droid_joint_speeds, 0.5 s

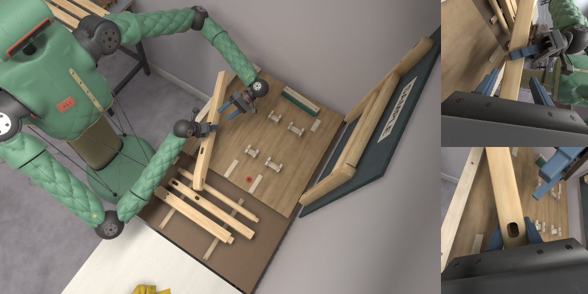R joints 52 10 -82 109 -146 61 -28, 569 341 181, 27 67 -70, 73 33 60, 40. L joints 19 64 -25 102 -55 95 -25, 588 417 225, -39 -77 -50, -55 -24 80, 66. Torso joints 821. Base. Camera 930 -182 1525, -18 32 -93, 81 58 4

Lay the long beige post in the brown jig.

[0.00, 0.00, 0.00, 0.00, 0.00, 0.00, 0.00, 0.73, -0.04, -0.04, -0.01, 0.07, -0.05, -0.06, 0.05, 0.40, -0.001, 0.000, 0.000, 0.000]
